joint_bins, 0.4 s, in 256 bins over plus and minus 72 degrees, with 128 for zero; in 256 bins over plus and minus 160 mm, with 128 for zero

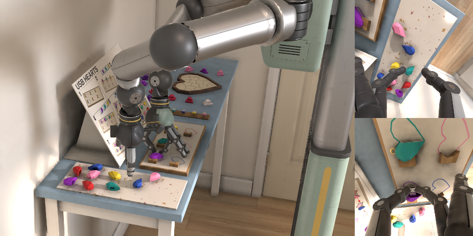R joints 70 7 -104 87 -60 -13 -14, 412 86 833, -6 22 -97, -100 -1 6, 5, tips 0 -15 144, 23 90 140, 0 7 146, -23 89 140. L joints 89 56 -117 111 -60 -10 74, 446 296 893, 2 -5 -100, -39 92 -5, 33, tips 0 26 145, 23 -102 129, 0 -25 146, -23 -103 129. Torso joints 837. Base. Camera 76 1500 1669, 17 -88 -44, -97 -22 5

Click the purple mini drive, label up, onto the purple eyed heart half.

127 125 129 125 129 128 127 0 128 128 128 128 123 131 128 128 128 128 123 131 128 128 128 128 128 128 128 65 128 128 128 128 128 128 128 128 128 128 128 128 128 128 128 128
